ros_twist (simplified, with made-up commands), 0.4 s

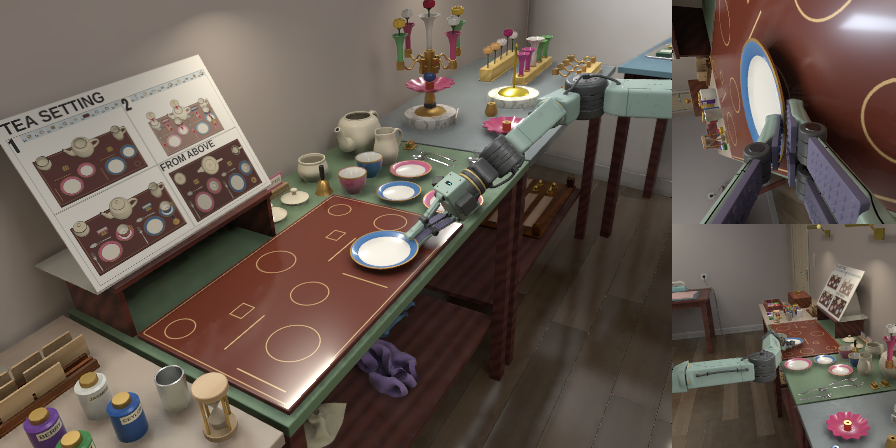R 670 626 34, 31 81 -49, -18 -46 -87, 3. Base. Camera 35 1426 643, 64 -59 -49, -71 -70 -9

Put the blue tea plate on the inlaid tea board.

twist: {linear: {x: 0.000, y: 0.001, z: -0.003}, angular: {x: -0.01, y: 0.01, z: 0.00}}
gripper: {position: 0.016}
cmd_vel: {linear: {x: 0.000, y: 0.000}, angular: {z: 0.000}}
